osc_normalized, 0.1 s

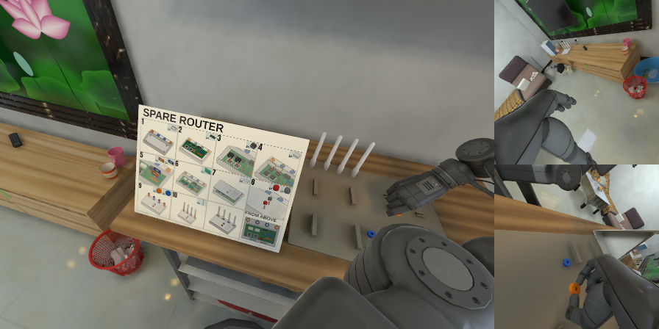R 65 -599 60, 16 -5 -99, 28 96 0, 8, tips 18 30 106, 18 62 108, 6 44 65, -10 42 58, -21 41 53. L 296 417 327, 0 0 -100, -98 -17 0, 96, tips 15 12 123, 21 -106 124, 4 -106 125, -13 -107 122, -28 -104 102. Base. Head -39 40. Camera 110 -54 529, 52 -48 -71, -63 -77 7

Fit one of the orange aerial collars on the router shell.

[0.167, 0.046, 0.001, -0.005, 0.000, -0.099, 1.00, 0.000, 0.000, 0.000, 0.000, 0.000, 0.000, 0.000, 0.007, -0.003, 0.001, 0.002, -0.006, 0.000, 0.000, 0.000, 0.000, 0.000, 0.000, 0.000, 0.000, 0.000, -1.00, 0.000, 0.000, 0.000, 0.000, 0.000, 0.000, 0.000, 0.000, 0.000, 0.000, 0.000, 0.000, 0.000, 0.000, 0.000, 0.000, 0.000, 0.000, 0.000, 0.000]
